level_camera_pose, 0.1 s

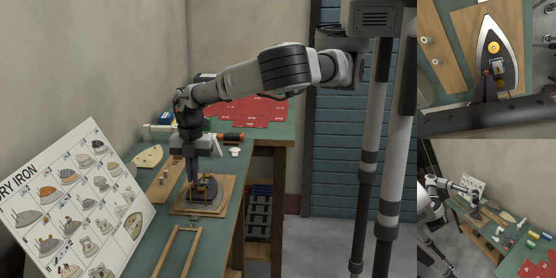R -59 535 1113, 0 100 0, 98 0 -18, 3. Base. Camera 1399, -1 36 93, 100 3 0
R485634528500600500598500482003 B500500500

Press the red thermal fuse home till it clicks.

R485637528500600500598500482007
